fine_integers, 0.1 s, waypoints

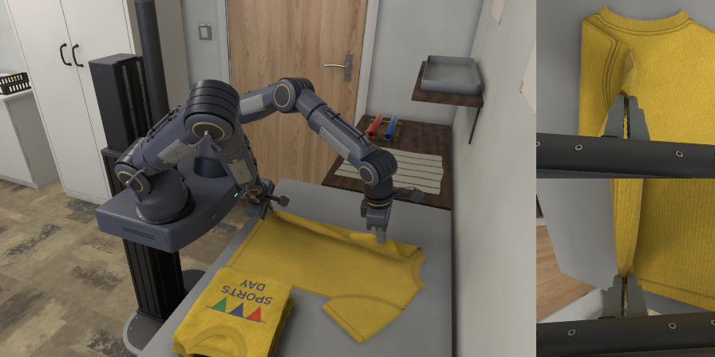R 299 46 44, 0 63 -77, 0 -77 -63, 4. L 647 -11 78, 15 16 -98, 1 -99 -16, 4. Base. Camera 685 -854 693, -35 80 -48, 92 39 -1
29941,4601,4402,-24559,42,36,378,64680,-1082,7832,-29760,-37,-2231,371,0,0,0

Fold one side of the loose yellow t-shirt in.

29881,3910,3483,-23836,10,29,545,64679,-3311,4828,-29816,-11,-2221,529,72,5,3
